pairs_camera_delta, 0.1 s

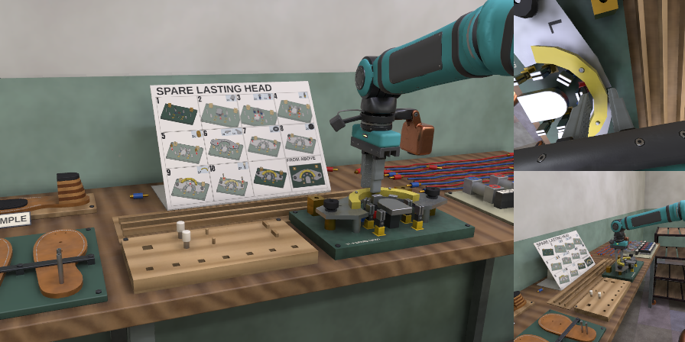R 241 28 1060, -2 96 28, -36 -27 89, 25. Base. Camera 379, 2 -96 -28

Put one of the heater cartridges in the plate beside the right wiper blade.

position x=-11 y=-22 z=-13 rotation rx=+0.0 ry=-2.9 rz=-0.9 | base forward=+0 left=+0 turn_left=+0.0
